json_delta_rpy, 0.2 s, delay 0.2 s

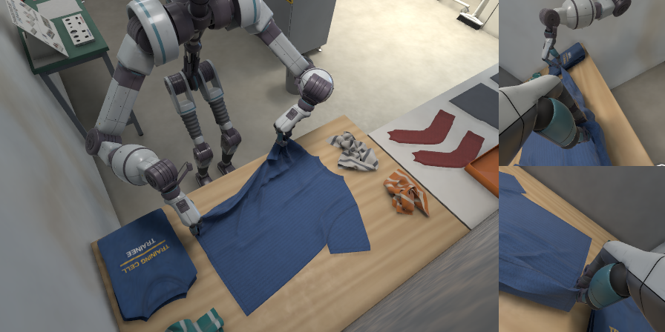R 645 -404 900, 0 0 -100, 100 0 0, 0, tips 20 53 153, 32 63 155, 6 61 153. L 562 77 986, 1 0 -100, -4 100 0, 1, tips 20 -44 154, 28 -65 155, 5 -64 155. Base. Camera 1143 -495 1971, -46 32 -83, 57 82 0

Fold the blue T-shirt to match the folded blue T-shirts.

{"right": {"position": {"x": -12.1, "y": -0.8, "z": 0.6}}, "left": {"position": {"x": -23.5, "y": -3.6, "z": -8.6}}}
